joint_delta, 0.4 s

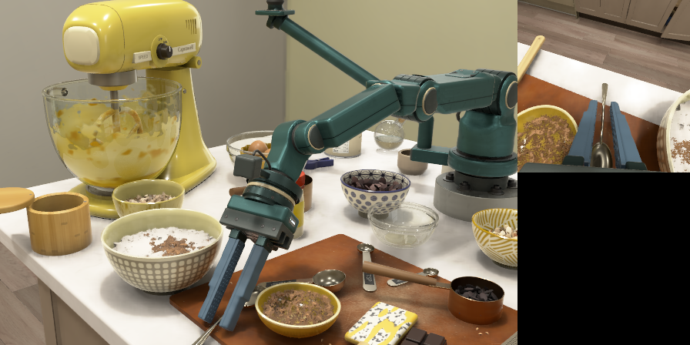R joints 20 79 24 18 35 155, 539 -196 782, 69 -7 -72, -10 -100 0, 19. Camera 1026 115 1141, -84 -45 -31, -47 88 0

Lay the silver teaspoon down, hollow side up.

R501462540502498497507
